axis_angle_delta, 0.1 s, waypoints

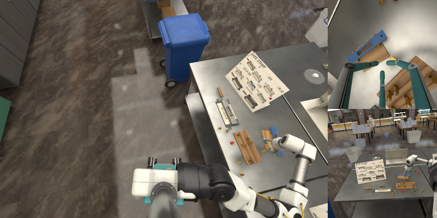R 273 -766 928, 16 -26 -95, -40 87 -31, 28, tips 0 -20 199, 18 10 199, -18 10 200. Base. Camera 33 -11 1997, 42 2 -91, 4 -100 -1

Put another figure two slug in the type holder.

position: -2.4 -0.9 -0.9; rotation: -0.40 0.89 -0.22 1.4; gripper: 2.8; index: 0.0 0.0 0.0; middle: 0.0 0.0 0.0
base: 0.0 0.0 0.0
